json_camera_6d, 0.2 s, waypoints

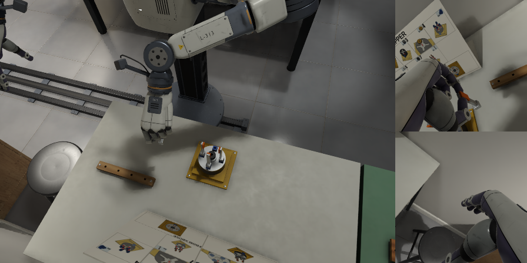R -526 -174 759, 7 48 87, -32 84 -44, 96, tips 15 -12 123, 21 106 124, 4 106 125, -13 107 122, -28 104 102. L -114 6 727, 4 51 86, 19 -85 49, 1, tips 18 -34 106, 19 -56 108, 7 -43 64, -9 -41 58, -20 -38 54. Camera 834, -7 -48 -87
{"right": {"position": [-0.526, -0.174, 0.759], "rotation": [0.944, 0.252, -0.212, -0.322, 0.838, -0.440], "gripper": 0.096, "thumb": [0.015, -0.012, 0.123], "index": [0.021, 0.106, 0.124], "middle": [0.004, 0.106, 0.125], "ring": [-0.013, 0.107, 0.122], "little": [-0.028, 0.104, 0.102]}, "left": {"position": [-0.114, 0.006, 0.727], "rotation": [-0.980, -0.148, 0.130, 0.193, -0.849, 0.492], "gripper": 0.001, "thumb": [0.018, -0.034, 0.106], "index": [0.019, -0.056, 0.108], "middle": [0.007, -0.043, 0.064], "ring": [-0.009, -0.041, 0.058], "little": [-0.020, -0.038, 0.054]}}

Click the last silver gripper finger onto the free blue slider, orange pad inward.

{"right": {"position": [-0.526, -0.173, 0.759], "rotation": [0.944, 0.252, -0.212, -0.322, 0.838, -0.440], "gripper": 0.096, "thumb": [0.015, -0.012, 0.123], "index": [0.021, 0.106, 0.124], "middle": [0.004, 0.106, 0.125], "ring": [-0.013, 0.107, 0.122], "little": [-0.028, 0.104, 0.102]}, "left": {"position": [-0.040, -0.010, 0.710], "rotation": [-0.912, 0.378, -0.160, -0.406, -0.772, 0.490], "gripper": 0.000, "thumb": [0.018, -0.039, 0.103], "index": [0.020, -0.050, 0.104], "middle": [0.007, -0.043, 0.064], "ring": [-0.010, -0.041, 0.057], "little": [-0.020, -0.038, 0.054]}}
